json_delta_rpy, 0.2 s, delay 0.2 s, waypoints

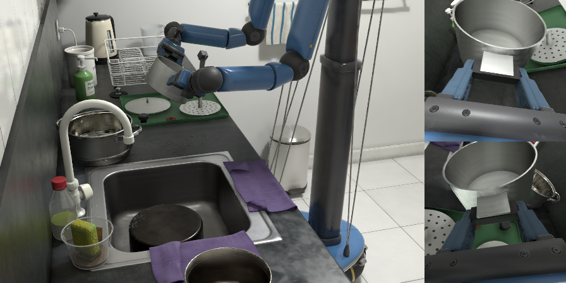R 530 -73 1080, 25 89 -37, 83 0 56, 64. L 530 150 1080, 24 -90 -37, -83 1 -56, 64. Base. Camera 806 1721 1630, -21 -88 -43, -97 24 -1

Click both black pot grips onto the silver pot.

{"right": {"position": {"x": -12.1, "y": 70.4, "z": -28.2}, "rotation": {"roll": -19.9, "pitch": 13.4, "yaw": -11.7}, "grip": 0.62}, "left": {"position": {"x": -11.4, "y": 67.0, "z": -28.0}, "rotation": {"roll": 19.5, "pitch": 13.3, "yaw": 11.1}, "grip": 0.62}, "base": {"forward": 0.1, "left": 0.2, "turn_left": 0.0}}
